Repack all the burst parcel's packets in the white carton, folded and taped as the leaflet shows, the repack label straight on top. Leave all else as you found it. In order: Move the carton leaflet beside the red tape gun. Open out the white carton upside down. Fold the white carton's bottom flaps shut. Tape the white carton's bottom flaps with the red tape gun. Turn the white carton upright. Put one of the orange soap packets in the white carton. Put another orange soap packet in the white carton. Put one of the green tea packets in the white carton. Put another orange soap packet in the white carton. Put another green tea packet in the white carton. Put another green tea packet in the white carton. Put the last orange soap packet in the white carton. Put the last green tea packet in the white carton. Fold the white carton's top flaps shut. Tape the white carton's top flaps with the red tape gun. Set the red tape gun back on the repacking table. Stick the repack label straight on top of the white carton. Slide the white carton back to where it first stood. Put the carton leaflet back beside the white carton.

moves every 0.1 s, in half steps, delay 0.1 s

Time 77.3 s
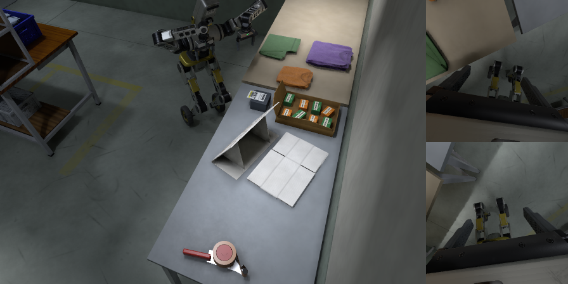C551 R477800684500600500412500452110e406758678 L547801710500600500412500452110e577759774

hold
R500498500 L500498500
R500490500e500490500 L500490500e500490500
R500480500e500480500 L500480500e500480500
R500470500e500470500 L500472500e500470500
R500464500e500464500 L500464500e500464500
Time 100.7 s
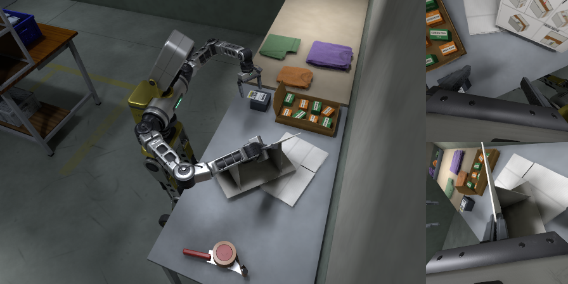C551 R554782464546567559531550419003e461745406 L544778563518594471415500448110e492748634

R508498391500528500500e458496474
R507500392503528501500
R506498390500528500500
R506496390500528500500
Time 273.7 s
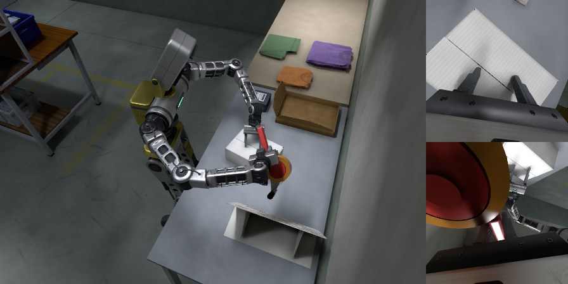C551 R552754449529537588410543511022e464742405 L543825503494588452401500513069e521758595

R581516574570524501500e537626551
R580522572571524503500e536630572
R580524567572524502500e536626596
R580528563570524501500e535610619
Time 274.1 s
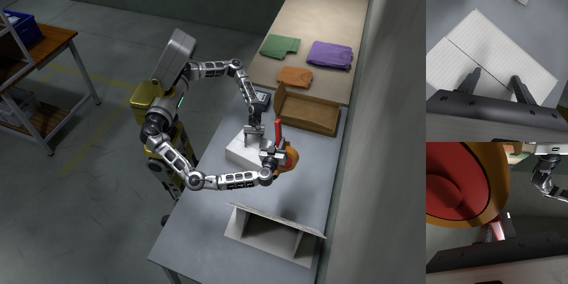C551 R569757465543490590414526544022e472768416 L543825503494588452401500513069e521758595

R554524540547518501500e523570591
R521514516e506530539
R503502496502504499500e498508505
hold
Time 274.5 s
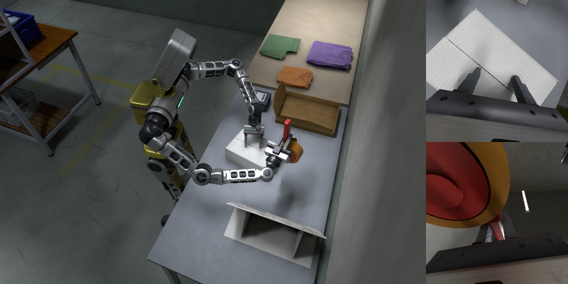C551 R578761472552466579419510558022e478783434 L543825503494588452401500513069e521758595

hold
hold
R502498499
Re503508496 L493520504e500514500
Re502516495 Le501520502
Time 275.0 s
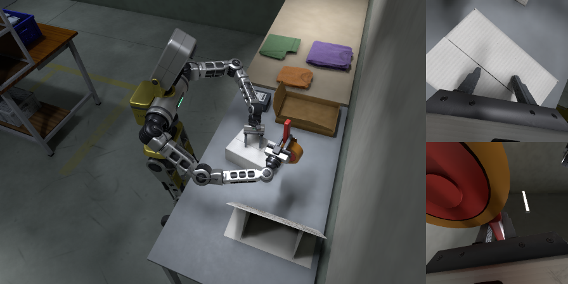C551 R578760472552466579419510558022e477783434 L543825503494588452401500513069e521758595

Re501522493 Le500522504
Re503520492 Le501522502
Re504518494 L493522504e501522502
R500498500 Le500520500
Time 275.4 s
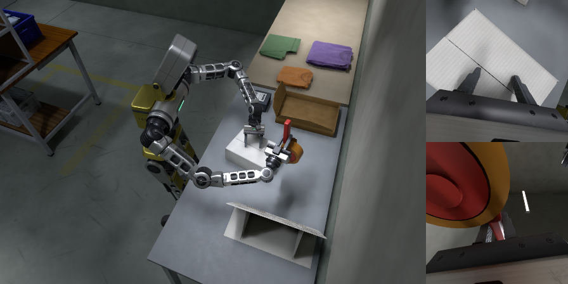C551 R578761472552466579419510558022e478788432 L543825503494588452401500513069e522762596

hold
hold
hold
hold
R508536521498500496500e508516530
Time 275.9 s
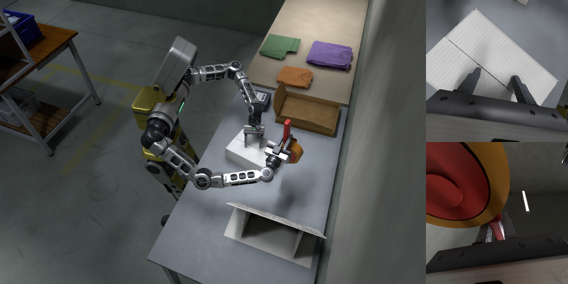C551 R578760472552466579419510558022e478789431 L543825503494588452401500513069e522763596

R514570542497500495500
R517588552497498495500
R514582547497500495500
R505580538496500496500
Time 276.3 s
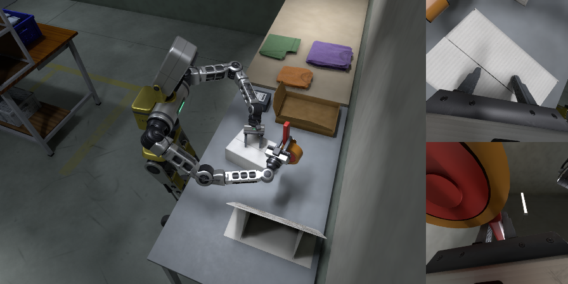C551 R580772479550466579419514557022e480792440 L543825503494588452401500513069e522763596

R495572530
R481550525500500500500
R472524525502500504500
R478488518501500502500
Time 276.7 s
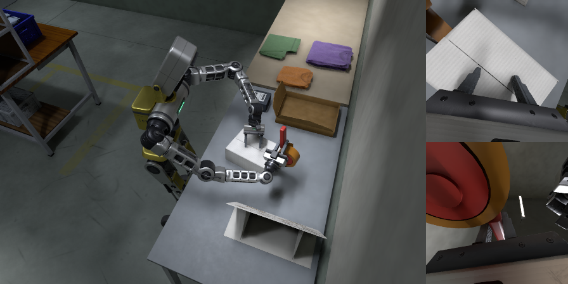C551 R579788486550466580420516557022e480796447 L543825503494588452401500513069e522763596

R483464515501498502500
R488452512
R487452511504496503500 L493522504
R491454509503496501500
